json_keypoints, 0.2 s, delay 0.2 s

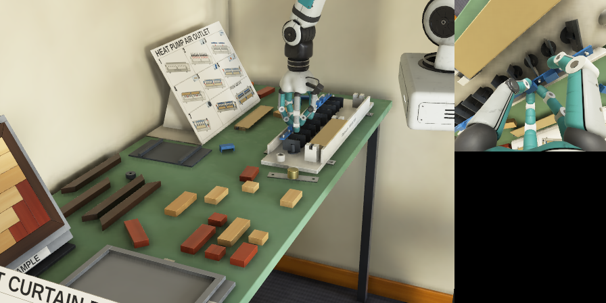R 422 -240 65, -1 0 -100, 96 -26 -1, 17, tips 0 -9 148, 55 -18 146, 11 17 149, -11 16 150, -54 -18 147. Base. Camera 283 1420 688, 19 -90 -40, -98 -19 -3
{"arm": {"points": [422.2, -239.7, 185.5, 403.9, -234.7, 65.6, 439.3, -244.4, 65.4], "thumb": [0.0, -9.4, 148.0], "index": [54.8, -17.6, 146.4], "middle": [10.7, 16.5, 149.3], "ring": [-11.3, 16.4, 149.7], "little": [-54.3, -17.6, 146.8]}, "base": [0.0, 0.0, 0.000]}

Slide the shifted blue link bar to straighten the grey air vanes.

{"arm": {"points": [422.7, -237.6, 184.7, 411.5, -234.5, 64.8, 432.8, -240.3, 64.6], "thumb": [0.0, -8.4, 146.0], "index": [55.0, -17.7, 146.5], "middle": [9.9, 12.4, 147.8], "ring": [-10.8, 12.8, 147.8], "little": [-54.3, -17.8, 146.5]}, "base": [0.0, 0.1, 0.000]}
